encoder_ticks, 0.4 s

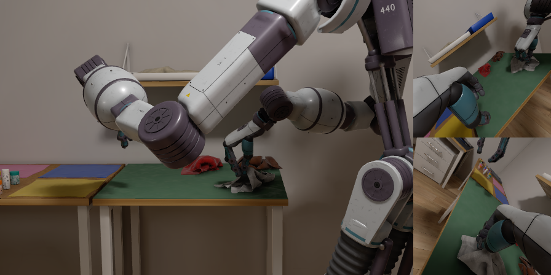R joints 38 35 -69 129 -1 -84 46, 451 -10 828, 12 -18 -98, 90 43 3, 0, tips 20 49 155, 30 61 154, 6 63 156. L joints 32 42 -10 101 82 -77 -49, 630 285 948, 7 -16 -98, -38 91 -18, 44, tips 21 -26 153, 30 -91 155, 6 -90 154. Torso joints 541. Base. Camera -784 1398 1202, 69 -71 -14, -72 -70 -1
2477,2450,1267,3512,2041,1089,2567,0,20,49,155,30,61,154,6,63,156,2407,2528,1929,3201,2981,1166,1492,44,21,-26,153,30,-91,155,6,-90,154,541,0,0,2048

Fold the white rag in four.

2482,2451,1267,3515,2048,1086,2568,0,22,62,151,30,56,153,7,58,153,2407,2529,1929,3201,2981,1166,1492,44,22,-26,153,30,-91,154,6,-89,154,541,0,0,2048
